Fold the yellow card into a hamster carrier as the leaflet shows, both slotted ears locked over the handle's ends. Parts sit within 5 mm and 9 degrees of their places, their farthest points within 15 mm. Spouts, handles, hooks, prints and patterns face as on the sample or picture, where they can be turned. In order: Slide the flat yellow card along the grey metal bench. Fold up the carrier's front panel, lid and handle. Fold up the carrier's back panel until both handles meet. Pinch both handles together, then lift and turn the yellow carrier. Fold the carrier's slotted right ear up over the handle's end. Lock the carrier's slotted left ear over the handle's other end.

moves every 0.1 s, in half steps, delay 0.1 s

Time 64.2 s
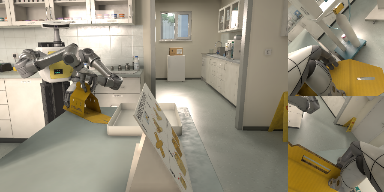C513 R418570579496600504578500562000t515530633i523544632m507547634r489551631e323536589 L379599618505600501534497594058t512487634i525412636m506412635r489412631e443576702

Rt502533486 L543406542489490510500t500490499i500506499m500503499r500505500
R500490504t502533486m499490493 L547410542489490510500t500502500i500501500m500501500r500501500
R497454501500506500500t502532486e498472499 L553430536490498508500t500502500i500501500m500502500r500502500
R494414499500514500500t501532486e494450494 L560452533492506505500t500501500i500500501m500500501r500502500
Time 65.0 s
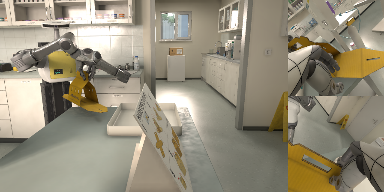C513 R417548579498600506587499549000t516532632i523545632m506547633r489551631e318524587 L402572631495599487533514593034t515473633i524424635m506421635r489421631e460567725

R483486493504538500500t500531487 L568472522491508504500
R483492493504538500500t500531487 L571476517492510505500
R485494494503538499500t500532487 L575480512492510505500
R485498494503538499500t500532487i494484491 L577482508491508504500
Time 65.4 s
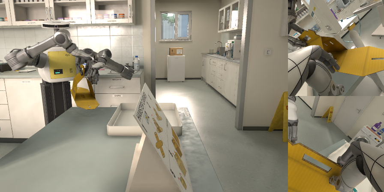C513 R414545577499600508597499524000t516532632i524545632m506547633r489551631e310525584 L416567635491598481539521590040t514477634i525422635m506421636r489421631e465563739

R484500495503538499500t499532487m498489493 L577486504491508504500e506496536
R484500495503538499500t499532486 L577490499491508504500
R483500493503538499500t499532486m498489492 L576492496491506504500
R483498493504538498500t499532486e474498494 L576492494490506506500
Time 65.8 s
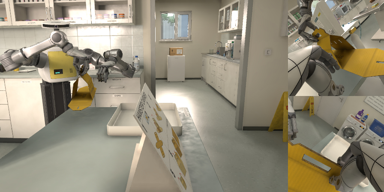C513 R411545575502599510600498495000t516532632i524545632m507547633r489551631e303526583 L433564635487596475544528585040t514478634i525422635m506421636r489421631e467562746

R485498494503538499500t499532486i495485491 L576494494492508505500
R485498494503538499500t498532486 L576494494492508505500
R484500495503538499500t498532487 L577494492491506504500
R482500494504536500500t498531487 L577498492491506504500
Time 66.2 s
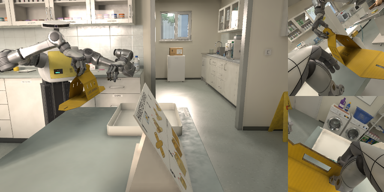C513 R409545574506599511595498468000t516532632i523546633m506547633r489551631e297525582 L449563633481593470547536581040t514478634i525422635m506421636r489421631e467561747

R483500493504538500500t498531487i495483490 L575502491491508504500
R485504494503538499500t497531487 L572508489491508504500
R484510495503538499500t497531487 L562524486492506505500
R484520495502538501500t497531487 L547540484494504503500
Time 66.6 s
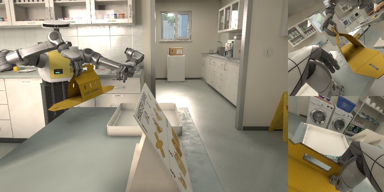C513 R406546572510599511582498443000t516532632i523546633m506547633r489551631e295526582 L465564631476590464550543575040t514478634i525422635m506421636r489421631e466561742

R485542494502538501500t497531487i495484491 L518556481
R485560494503536499500t496531487 L495564481
R486560496503528499500t496531487m498488492 L486556485
R489542498502520501500t496531487 L487538490
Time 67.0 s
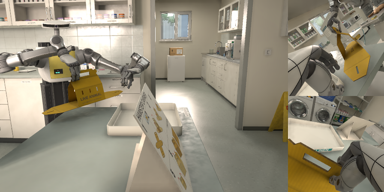C513 R403555570513599510564500423000t516532632i524546633m506547633r489551631e294532582 L469576627474589463550545573040t514478634i525422635m506421636r489421631e463567739

R495520501502510501500t496531487 L492518498
R498506503500504500500t495531487
Rt495531487i495485491
R497498501t495531487
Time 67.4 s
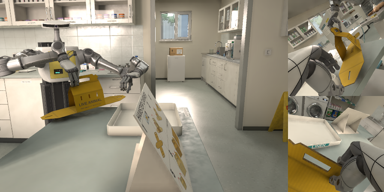C513 R403560570513599510558500419000t516532632i524546633m506547633r489551631e294534582 L468580626474589463550545574040t514478634i525422635m506421636r489421631e463568739

Rt495531487
Rt495531487
Rt494531487i495485492 L497498501
R497496501t494530487
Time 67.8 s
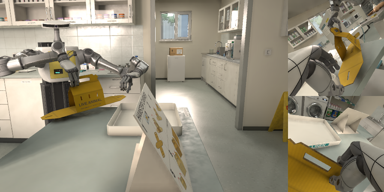C513 R403560570513599510558500419000t516532632i524546633m506547633r489551631e294534582 L468580626474589463550545574040t514478634i525422635m506421636r489421631e463568739

Rt494530487 L496498500
Rt494531487
Rt493531487
Rt493531487i495486492
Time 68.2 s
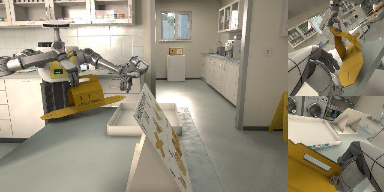C513 R402560570513599510558500419000t516532632i524546633m506547633r489551631e294534582 L467580625474589463550545574040t514478634i525422635m506421636r489421631e463569739

R500500500501500503500t493531487 L496516500
R506504494501500510500t493531487 L488548493
R509506493502502513500t492530487e534480502 L484574488
R509504496502502513500t492530487e533486503 L484584488
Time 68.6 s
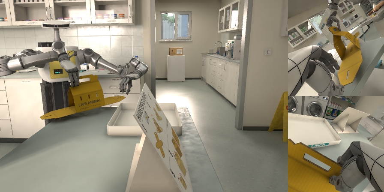C513 R403561569508599511558504419000t516532632i524546633m506547633r489551631e297532582 L466587624474589463551545574040t514478634i525422635m506421636r489421631e460573738

R504500498t492530487i495487493e524496503 L480566486
R500498500501500503500t492530487e511496502 L472536484
Rt492530487e504496500 L469512482
Rt491530487m498487491 L472498481
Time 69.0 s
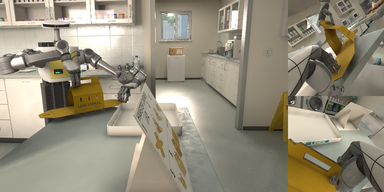C513 R404561568504599511557507418000t516533632i524547633m506547633r489551631e300530582 L462599621474589463550545574040t514478634i525422635m506421636r489421631e457578736

R497508501t491530487i495487493 L477492484
R499524502496500502500t491530487 L486490492
R497536505t491530487 L493490500
R495538509498500503500t491530487 L496490502
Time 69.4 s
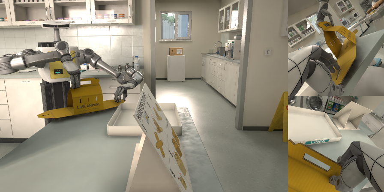C513 R404565568503599510557507418000t516533632i524547633m506547633r489551631e300533582 L458598618474589463550545574040t514478634i525422635m506421636r489421631e457578735

R491534511t491530487 L492474498497500501500t500499501
R487532518499500502500t491530487 L486446492496500502500
R485536517t491531486 L479428488495502504500
R489542510t491532486i496489494m498488492 L474424485494502503500
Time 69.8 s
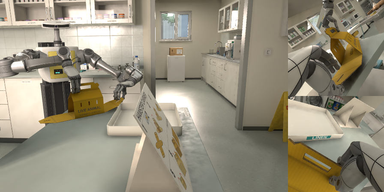C513 R402571571501600509557506418000t516531632i523545632m506547632r489551631e298537583 L456590617473588461550547573040t514478635i525422635m506421636r489421631e458576733

R494544503t492533486 L468428479492502505500
R496538502t492534486i497491495m499490494 L466432475491502507500
R499526502t492534486m499491495 L459436471490504508500t500499499
Rt492534486i497490495 L456442469489504507500
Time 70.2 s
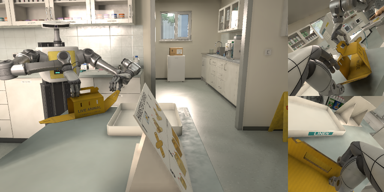C513 R402578572501600508558507418000t515530632i523545632m506545631r489551631e297540583 L450575612469585457549553569040t514478635i525422635m506421636r489421631e458573728

Rt492534486i496489494 L450448466489504507500
Rt492534486i496488493r500499500 L445454463489506507500e490494462
Rt492534485 L449464465490504508500
Rt492534485i497491495 L461474472491502507500
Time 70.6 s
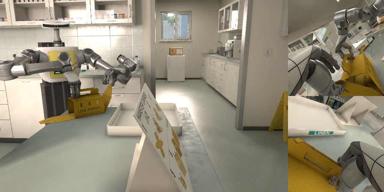C513 R402578572500600508558507418000t515530632i524545632m506545631r489551631e298540583 L439565605463580452549560563039t514477634i525422635m506421636r489421631e456572722

Rt492534486i497492496 L477484484495502504500
Rt492534486i497491495 L490492494t500501500
Rt492533486i496488493r500498499
Rt492533486
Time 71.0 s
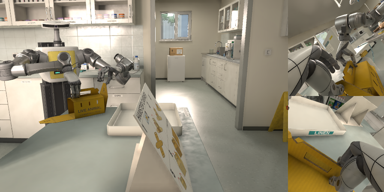C513 R402578572501600508558507419000t515530632i523545632m506545631r489551631e298540583 L435562601461577450548563561040t514477634i525422635m506421636r489421631e455572719

Rt492534486m499491495
Rt492534486i497491495r500501501
R495508501499500497500t492534486i497492496m499492495 L496498500t500499500
R494510503489500491500t492534485i497491495 L486494489497504501500
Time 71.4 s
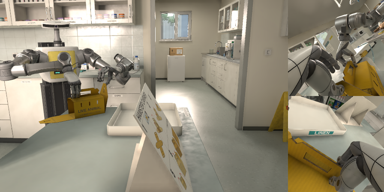C513 R402578572501600509557507418000t515531632i523545632m506545631r489550631e297540583 L435562601461577450548563561040t514478634i525422635m506421636r489421631e455572719

R491512507481500484500t492533486i496488494r500501500 L476490479496506502500
R491512507476500481500t491532486i496486492 L476490479496506502500
R490514508474502480500t491530487 L480494486496504502500
R493512508479502485500t491530488i495486493m499489494 L491496495
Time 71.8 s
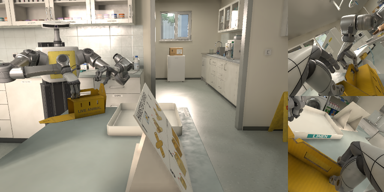C513 R401579573513599492557486419000t516534631i524548633m506548633r489551631e292546583 L430561597457575450549566557040t514478634i525422635m506421636r489421631e453572715

R494512506486500489500t491529488i495485492m498488493
R496510502492500493500t491528488
Rt491527489m499487492
R499508502498500499500t491527489
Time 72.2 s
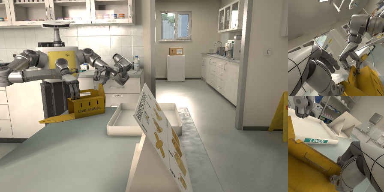C513 R401580573518597486556478420000t516534631i524548634m507548634r489551631e290549584 L430560597457575450549566557040t514478634i525422635m506421636r489421631e453572714

Rt491527489
Rt491527489m499486491
Rt491527489
Rt491527489
Rt491527489
Rt491527489 L499500502
Rt491527489m499486490
Rt491527489
Rt491527489
Rt491527489
R499506502502500501500t491527489
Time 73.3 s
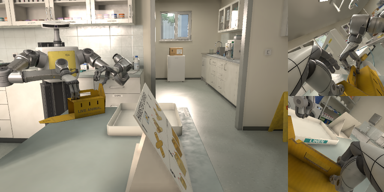C513 R401580573518597486556478420000t516535631i524548634m506548634r489551631e290549584 L430561597457575450549566557040t514478634i525422635m506421636r489421631e453572715

R499504502505500503500t491527489e504490498
R499502502504500505500t491527489 L491498492500502500500
Rt491527489 L473494479
R497504501500500500500t491527489 L462494473499502502500
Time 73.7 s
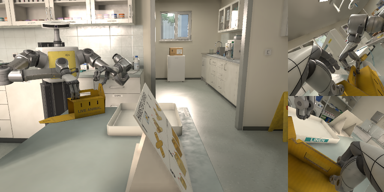C513 R401579573515598488556482420000t516534631i524548634m506548633r489551631e290546583 L428560595456575450549566556040t514478634i525422635m506421636r489421631e452572712

Rt491527489 L465498477
Rt491527489i494484491 L472502484
Rt491527489 L476506486
Rt491527489 L479508488
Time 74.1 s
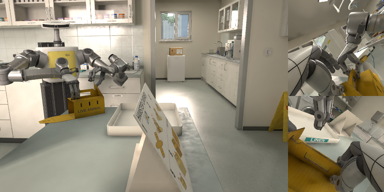C513 R401580573516598489556482420000t516534631i525548634m506548633r489551631e290546583 L422561591456574450549567556040t514478634i525422635m506421636r489421631e450573708

Rt491527489i494485492 L481508489
Rt491527489 L483508490
Rt491527489 L488506493
Rt492527489i494485492m498486490 L492504498t500498500
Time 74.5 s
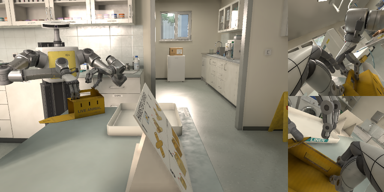C513 R401580573516598489556482420000t516534631i525548634m506548633r489551631e290546583 L419562589456575450549567556041t514479634i525422635m506421636r489421631e448574707

Rt492527489 L494504499
Rt492527489 L497500501
Rt492527489i494484491m498486491 L501492503t500497500
Rt492527489 L506482506t501496500
Rt492527489 L509476508t500498500
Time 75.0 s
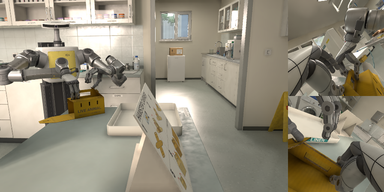C513 R401580573516598489556482420000t516534631i524548634m506548633r489551631e290546583 L419562589456575450549567556039t514477634i525422635m506421636r489421631e449573707

Rt492527489 L507480509t500501500
Rt492527489i494483491m498486490
Rt492527489 L501496503
Rt492527489
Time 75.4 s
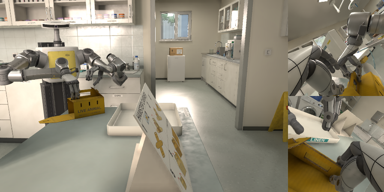C513 R401580573516598489556482420000t516534631i524548634m506548633r489551631e290546583 L420559590456574450549567556039t514477634i525422635m506421636r489421631e449572707

Rt492527489 L499498502
Rt495514496i497491496m499493496 L500496504505496499500
Rt500501500i500501500m500499500 L506490510516490496500
Rt500499500m500501500r500501500 L511484513524484495500
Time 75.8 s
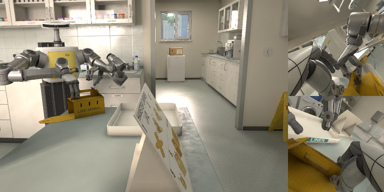C513 R401579573516598489556482420000t516534631i525548634m507548633r489551631e290546583 L420558590457576451548565559040t514477634i525422635m506421636r489421631e451570708

L512484514526482495500
Rt500499500i500501501m500501500r500502500 L511484513526482495500
Rt500498501i500502501m500502500r500503500 L509484512526484495500
Rt499494501i502510502m500507500r500507500 L508486510526482495500
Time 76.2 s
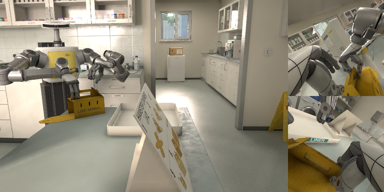C513 R401579573516598489556481419000t516533631i524550634m507550633r489552631e290546583 L423556593466586462542550576040t514477634i525422635m506421636r489421631e456562709

Rt498488503i500515500m500513501r500512500 L505488508525480496500
R499490502t497482504i501521500m500521501r500516501 L500492504523478497500
R499462502t496476503i500519500r500518501 L496494500520476498500
R496430502506500506500t496475501i500517500m500516501r500511500 L491498495517474499500
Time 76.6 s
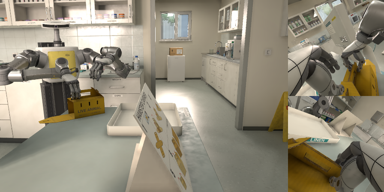C513 R401577573516598489556482419036t513518634i525570635m507569634r489570631e290545583 L425554594473593475528533590040t514477634i525422635m506421636r489421631e457555707

R490408501517500515500t499492500r500510500 L487498495516472500500
R475414495521490515500t501503500m500506501 L483500493513472501500
R456442481515476509500t501509500i500501500 L483502490513472501500
R439472466508466502500t501508500 L480502486512470500500
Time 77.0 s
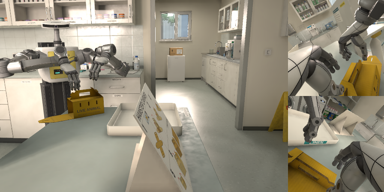C513 R397562573508600500561495421052t512511634i525579635m507578635r489579631e288533582 L423555593476595479511524596040t514477634i525422635m506421636r489421631e456553703

R432490458504462498500t501505500e413480502 L479504485511470502500
R434498459502462497500t501504500e413484506 L479506485511470502500
R436502460500462496500t501504500 L483504485509470501500e482490468
R439504462499462495500 L483504485509470501500
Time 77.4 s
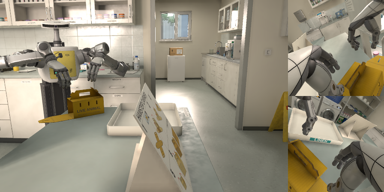C513 R383561564508600505580496441045t513518634i525579635m507579635r489579631e269529583 L418556589480596483489515598040t514477634i525422635m506421636r489421631e452552697

R440504460498462492500t500503500 L482502487509470501500
R441510463498462492500t500503500 L479508488511470502500
R444510462499462490500 L483504485511470502500
R448512467497464489500 L484504488509474501500
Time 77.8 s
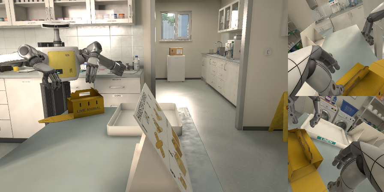C513 R371562555512599506593491466041t514521634i525579635m507579635r489580631e256528586 L415557586482597486467508594040t514477634i525422635m506421636r489421631e447550690

R451514469496464486500 L488502493507480500500
R455518474495466485500 L495502497504488500500
R462524478494468483500
R467528481495468481500 L499498502
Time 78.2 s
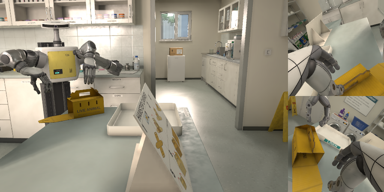C513 R361566549521597508597480491041t514522634i525579635m507579635r489580631e249531589 L413558584483598488456503589040t514477634i525422635m506421636r489421631e444549686

R472530484495468476500
R476532486494470475500
R476532486494472475500
R479528488496474479500
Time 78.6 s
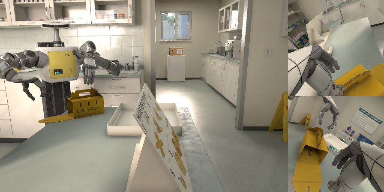C513 R356572545536593510592463513041t514522634i525579635m507579635r489580631e249542590 L413558584483598488456503590040t514477634i525422635m506421636r489421631e444549686

R485522491498480485500
R490512497498488492500
R496502500
hold
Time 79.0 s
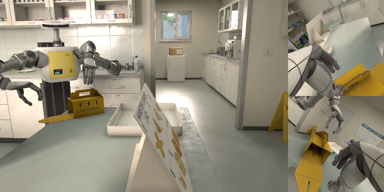C513 R353576542544589513585454525041t514522634i525579635m507579635r489580631e251547590 L413558584483598488456503590040t514477634i525422635m506421636r489421631e444549686

hold
hold
hold
R500498504 L500498504
R503498506498500499500
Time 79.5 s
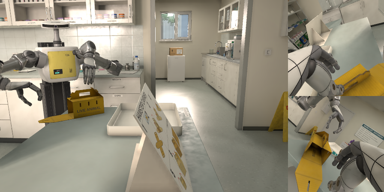C513 R353577542543589513586455525041t514522634i525579635m507579635r489580631e251547590 L413558584483598488456503590040t514477634i525422635m506421636r489421631e444549686

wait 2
L501498503
hold
R500500504 L500504504t500498500i500501500m500503499r500502500
R500512504 L494532506500502500500t501495500i500504500m500506499r500505500
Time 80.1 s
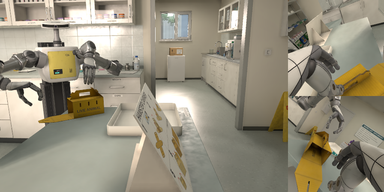C513 R353577543544589513585454525041t514522634i525579635m507579635r489580631e251547590 L413558584483598488456503590040t514477634i525422635m506421636r489421631e444549686

R499526506 L491560507r500505500
R500534507 L496560507500502500500t501496500i500504500m500505500r500505500
R500536507 L501544505t501496500i500504500m500504500r500505500
R499534506500502500500 L501522505i500504500m500504500r500505500
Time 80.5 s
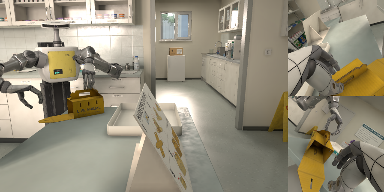C513 R353583543544589513585454525041t514522634i525579635m507579635r489580631e251551591 L412569585483598489457503590029t515472634i525426635m506428635r489427631e444557689

R498534508 Lt501496500i500504500m500504500r500505500
R498534508 Lt501496500i500504500m500504500r500505500
R499534506 Li500504500m500504500r500505500
R499534506 Lt501496500i500504500m500504500r500505500
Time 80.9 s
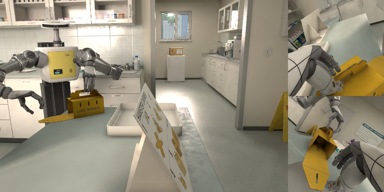C513 R353592544544589513586454524041t514522634i525579635m507579635r489580631e251555592 L412571585483598488457503590018t516467634i525432635m506433635r489434631e443557689

R500534507 Lt501496500i500504500m500504500r500505500
R500534507e507514504 Li500504500m500504500r500505500
R499534506500502500500 Lt501496500i500504500m500504500r500505500
R499526506 L501498503t501496500i500504500m500504500r500506500
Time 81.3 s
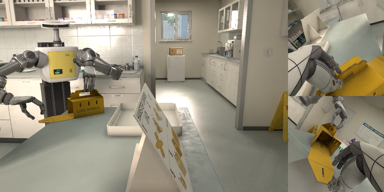C513 R353598545544589513586454524041t514522634i525579635m507579635r489580631e251558593 L412571585483598488457503590010t516464634i525436635m506438635r489439632e443557689

R499516506 Li500504500m500504500r500505500
R500506504 Lt501496500i500504500m500505500
Lt501496500i500504500m500505500
Lt500498500i500502500
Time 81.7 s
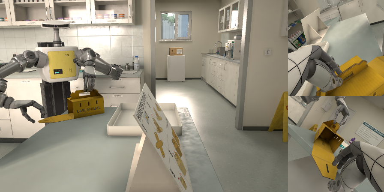C513 R353602546544589513586454524041t514522634i525579635m507579635r489580631e251560594 L412571585483598488457503590002t517460634i525440635m506443635r489444632e443557689

Lt501485495i498508497m500503498r500502500
Lt504470485i496516492m500507495
Lt506459476i495523488m499511493
Lt505461477r500507497
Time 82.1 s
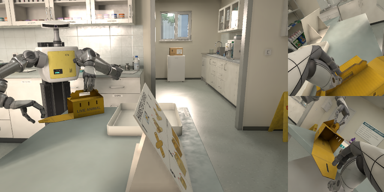C513 R353602546544589513586454524041t514522634i525579635m507579635r489580631e251560594 L412571585483598488457503590000t517456633i523441635m506443635r489445632e443557689

L501498505t505462478i497524488m499513493r500509496
Lt505462478
Lt505462478
Lt505462478
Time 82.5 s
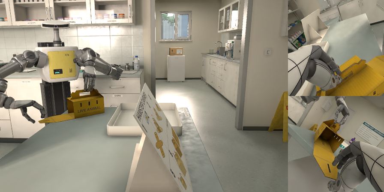C513 R353602546544589513586454524041t514522634i525579635m507579635r489580631e251560594 L412571585483598488457503590000t517457633i524442635m505444635r489447631e444557690

Lt504462478
R504508500499498502500 L501498503t504462478
R513526498499496502500 Lt504462478
R521532503500496500500 Lt504462478r500506497
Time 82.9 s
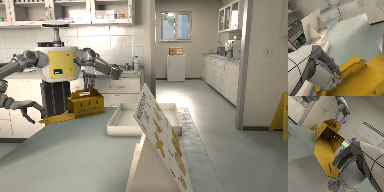C513 R354605545543589513586455525041t514522634i525579635m507579635r489580631e253561593 L412571585483598488457503590000t517456633i524442635m505444635r489447631e444557690

R528522512 Lt504462478
R528506519 Lt504462478
R526496522 Lt504462478
R523476520 Lt503462478
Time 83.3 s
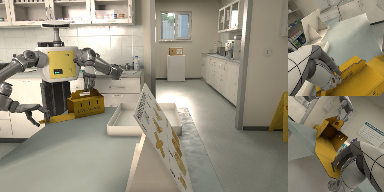C513 R359607548543589513585454526040t514522634i525579635m507579635r489580631e256563593 L412571585483598488457503590000t517457633i524442635m505444634r488447631e444557690

R514442515e497472489 Lt503462478
R509418512e492458486 Lt503462478
R510410511499500497500e495462488 Lt503462478
R517412515501498494500t500501500e503472490 Lt503462478
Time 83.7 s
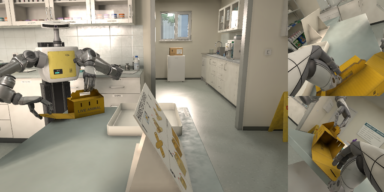C513 R362593550544589513585454526041t514522634i525579635m507579635r489580631e254556591 L412571585483598488457503590000t517457633i524442635m505444634r488447631e444557690

R523416520503498490500e505476491 Lt503462479
R530420525504498489500 Lt502462479
R536426530504496489500t500501500 Lt502462479
R544432535505496487500 Lt502462478m500511494
